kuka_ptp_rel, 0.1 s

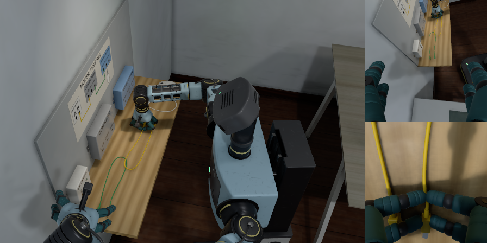R joints -14 65 8 95 62 -86 17, 371 -519 -5, -1 -5 -100, 96 -27 0, 0, tips 19 -6 109, 19 7 109, -19 11 108, -19 -11 108. L joints 108 51 -58 70 -51 105 -153, 475 227 509, 7 -73 -67, -94 17 -29, 112, tips 19 66 131, 19 -66 131, -19 -66 131, -19 66 131. Torso joints 681. Base. Camera 278 741 1338, -5 -70 -72, -100 4 3

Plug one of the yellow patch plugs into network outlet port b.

R: PTP_REL {A1 -0.53, A2 0.28, A3 0.89, A4 0.60, A5 0.33, A6 -0.54, A7 0.20}
R: SET_index({index_x 0.0, index_y 0.1, index_z 1.4})
